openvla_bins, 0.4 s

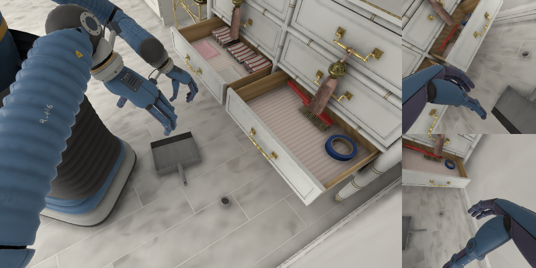R -140 -50 580, -12 46 88, 93 37 -7, 116, tips 15 -27 139, 23 111 142, 6 111 142, -11 112 137. L -88 -148 964, -9 59 80, -99 1 -12, 53, tips 15 -7 144, 23 -75 142, 6 -75 142, -10 -78 137. Camera 1108, -3 -57 -82

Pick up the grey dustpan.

126 129 129 129 127 129 255 128 128 128 128 128 128 128 128 128 128 128 128 121 202 146 127 114 117 121 128 127 128 128 128 128 128 128 128 128 128 128
